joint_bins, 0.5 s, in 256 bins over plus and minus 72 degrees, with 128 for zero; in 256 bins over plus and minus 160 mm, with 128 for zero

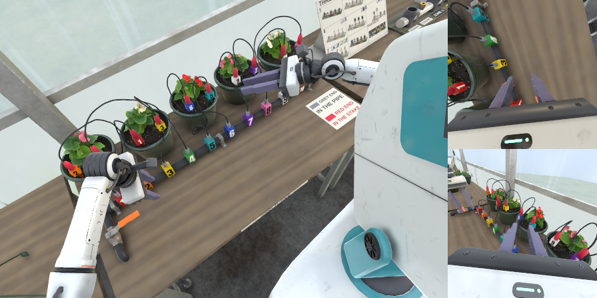R joints 69 73 -67 107 -78 25 -18, 602 -231 255, 72 61 -34, 64 -76 0, 30. L joints 89 40 -83 81 -90 82 -67, 579 194 130, 16 -18 -97, -93 29 -21, 50. Torso joints 377. Base. Camera 133 165 813, 49 -28 -83, -63 -77 -12

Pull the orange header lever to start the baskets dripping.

122 141 127 142 128 120 130 60 134 130 117 130 111 140 108 100 128 128 128 128
